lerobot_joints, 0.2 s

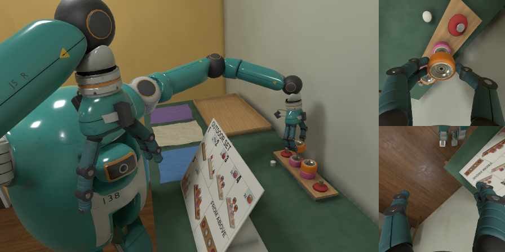R joints 108 58 -48 108 119 -114 -7, 347 -133 412, 0 1 -100, 0 100 1, 126, tips 0 -75 146, 12 74 147, -12 74 147. L joints 56 94 -63 72 -72 65 65, 448 607 114, 18 -5 -98, 26 97 0, 49, tips 0 34 145, 12 -32 147, -12 -33 147. Torso joints 480. Base. Camera 663 -354 667, -55 72 -43, 82 57 -9
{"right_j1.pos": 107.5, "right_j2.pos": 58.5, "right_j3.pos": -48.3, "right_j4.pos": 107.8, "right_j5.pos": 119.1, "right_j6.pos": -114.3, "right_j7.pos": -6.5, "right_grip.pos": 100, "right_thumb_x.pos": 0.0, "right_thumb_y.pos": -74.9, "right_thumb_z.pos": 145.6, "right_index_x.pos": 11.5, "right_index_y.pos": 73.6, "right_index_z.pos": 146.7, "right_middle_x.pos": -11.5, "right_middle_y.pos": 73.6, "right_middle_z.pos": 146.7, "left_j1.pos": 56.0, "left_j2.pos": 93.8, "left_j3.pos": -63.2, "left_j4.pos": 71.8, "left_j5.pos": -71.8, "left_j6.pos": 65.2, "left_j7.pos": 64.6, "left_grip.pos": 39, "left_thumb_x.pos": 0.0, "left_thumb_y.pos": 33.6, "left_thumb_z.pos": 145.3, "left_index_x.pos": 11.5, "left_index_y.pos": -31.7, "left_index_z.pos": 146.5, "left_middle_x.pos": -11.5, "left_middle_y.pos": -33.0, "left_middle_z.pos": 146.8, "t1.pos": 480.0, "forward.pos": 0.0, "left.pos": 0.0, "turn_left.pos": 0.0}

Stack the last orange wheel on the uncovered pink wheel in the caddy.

{"right_j1.pos": 107.5, "right_j2.pos": 58.5, "right_j3.pos": -48.3, "right_j4.pos": 107.8, "right_j5.pos": 119.1, "right_j6.pos": -114.3, "right_j7.pos": -6.5, "right_grip.pos": 100, "right_thumb_x.pos": 0.0, "right_thumb_y.pos": -74.9, "right_thumb_z.pos": 145.6, "right_index_x.pos": 11.5, "right_index_y.pos": 73.6, "right_index_z.pos": 146.8, "right_middle_x.pos": -11.5, "right_middle_y.pos": 73.6, "right_middle_z.pos": 146.8, "left_j1.pos": 55.3, "left_j2.pos": 93.3, "left_j3.pos": -63.3, "left_j4.pos": 71.6, "left_j5.pos": -71.8, "left_j6.pos": 64.3, "left_j7.pos": 64.5, "left_grip.pos": 27, "left_thumb_x.pos": 0.0, "left_thumb_y.pos": 24.7, "left_thumb_z.pos": 143.5, "left_index_x.pos": 11.5, "left_index_y.pos": -25.0, "left_index_z.pos": 145.6, "left_middle_x.pos": -11.5, "left_middle_y.pos": -25.2, "left_middle_z.pos": 145.7, "t1.pos": 480.0, "forward.pos": 0.1, "left.pos": 0.0, "turn_left.pos": 0.0}
